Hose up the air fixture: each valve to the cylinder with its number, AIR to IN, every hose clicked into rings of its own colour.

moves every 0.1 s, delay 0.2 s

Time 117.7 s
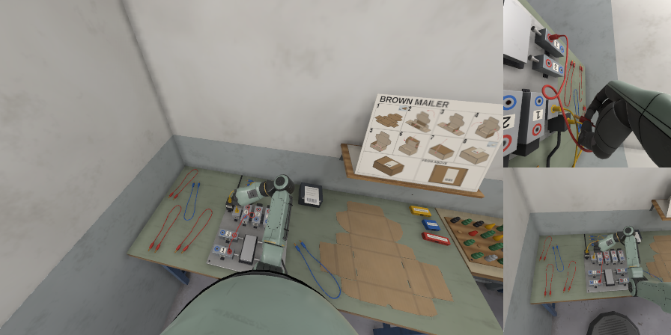C546 R489685381460571558414493449000t523543629i525566632m508555575r486552567e515659286 E507546

R504528501
R501522500
R500513499500500499500
Rt503522487i505478485
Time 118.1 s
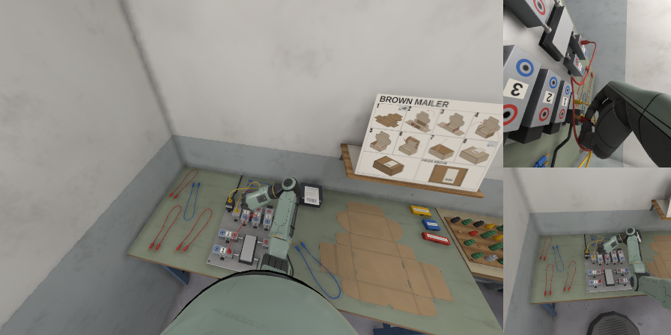C546 R495694383452565559422499437000t523543629i525566632m508555575r486552567e518657289 E507546

R500500500t502518490i504482488m500500498r500501498
Rt501514493i503485491
Rt501513493i503486492m500500499r500500499
Rm500500501r500499501
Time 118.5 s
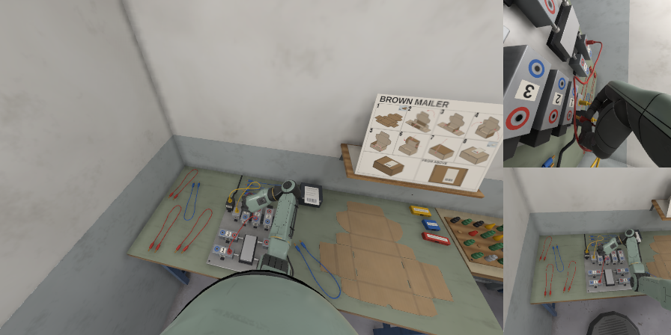C546 R495698383453565559422500437000t523543629i525566632m508555575r486552567e518657289 E507546

hold
hold
hold
hold
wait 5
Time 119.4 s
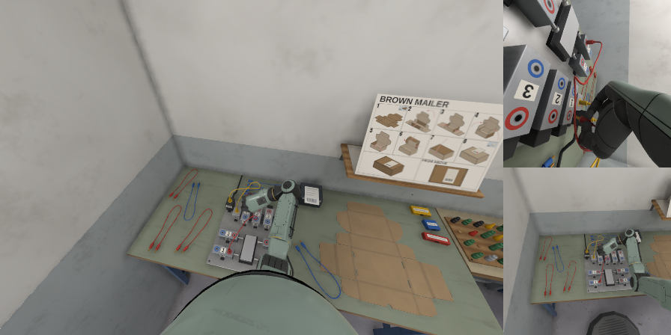C546 R495698383453566559422500438000t522542629i525566632m508555575r486552567e518657289 E507546

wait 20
R496504502499500503500
R492508504499500505500
R494508504
R498506501500500501500
R500505500
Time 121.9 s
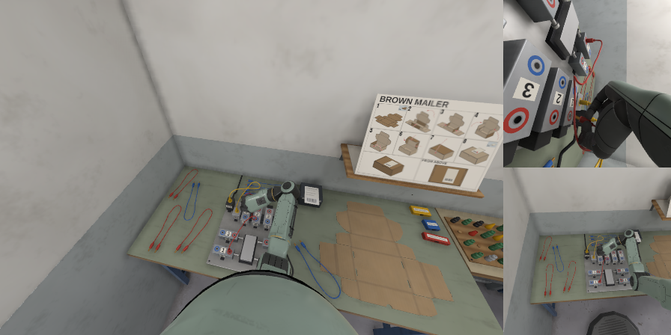C546 R494700384451565559422497438000t522542629i525566632m508555575r486552567e518656291 E507546

R500504499
R499503500
R498503501
R499503500
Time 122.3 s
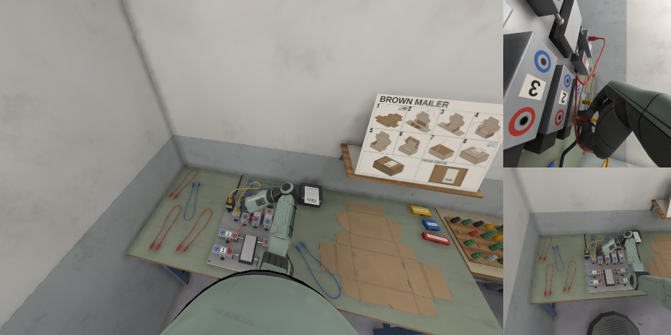C546 R493702384450564559422496438000t522542629i525566632m508555575r486552567e518656291 E507546

R501502499
R503502497
R504502495t502516492i503484490m500499501
R505502494t503519490i504482488
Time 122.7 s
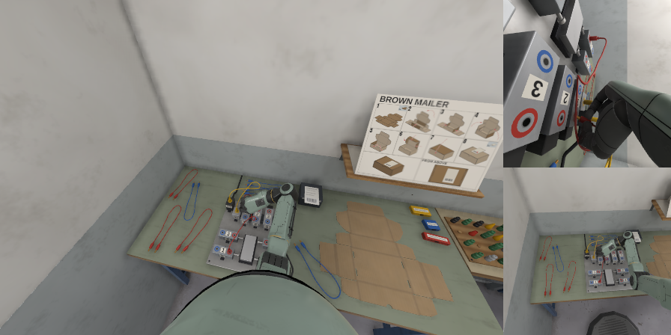C546 R493703384450564559422496438000t522542629i525566632m508555575r486552567e518656291 E507546

R506502493t504521488i504479486
R506502494t505523487i505477484
R504502496t505525484i506475481
Rt505527483i506474480
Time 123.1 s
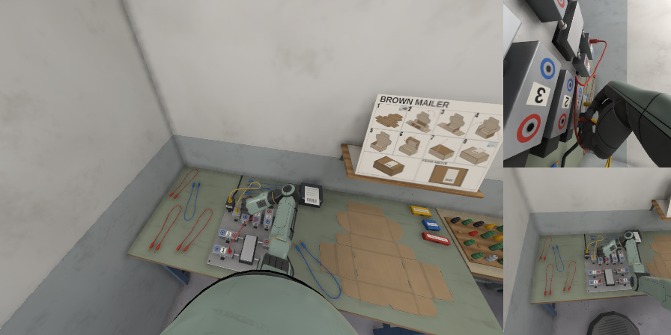C546 R495703382450564559422496438000t521543629i525566633m508554575r486552567e519657289 E507546

hold
hold
hold
hold
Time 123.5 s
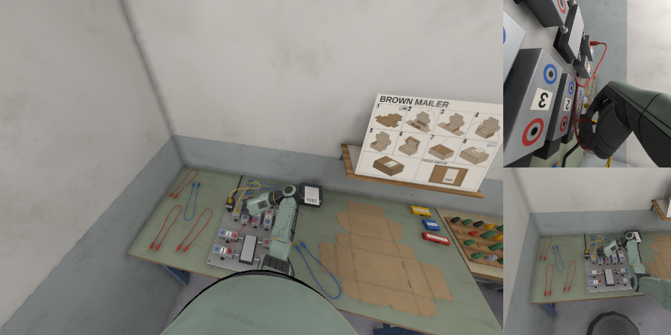C546 R495703381450563559422496438000t520543629i524567633m508554575r486552567e519657289 E507546

hold
hold
hold
hold
hold
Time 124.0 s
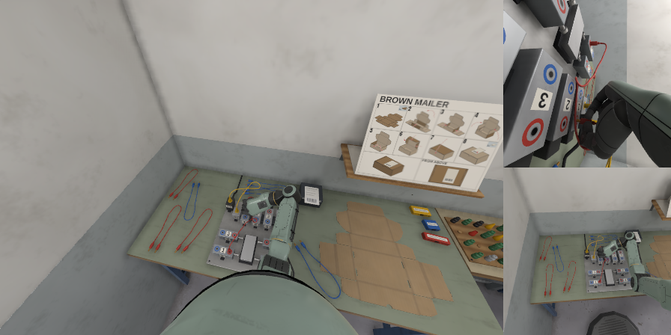C546 R495703381450563559422496438000t520543629i524567633m508554575r486552567e519657289 E507546

hold
R502501499
R502502498
R502503498
R502504499
R501505499
